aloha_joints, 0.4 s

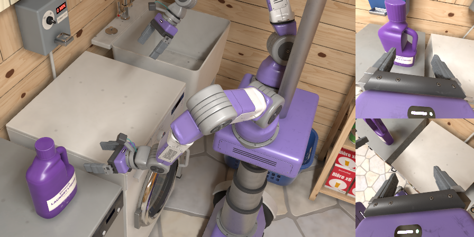R joints -20 22 -5 115 24 18 119, 488 2 353, 40 50 -77, 78 -63 0, 94. L joints 71 35 23 127 135 49 -21, 452 435 217, 93 8 -35, 5 -100 -7, 94. Torso joints 373. Camera -48 1140 1206, 24 -68 -69, -92 -39 7
[1.235, 0.614, 0.398, 2.212, 2.360, 0.848, -0.361, 1.00, -0.348, 0.381, -0.093, 2.009, 0.416, 0.315, 2.070, 1.00, 0.373]

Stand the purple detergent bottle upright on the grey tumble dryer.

done
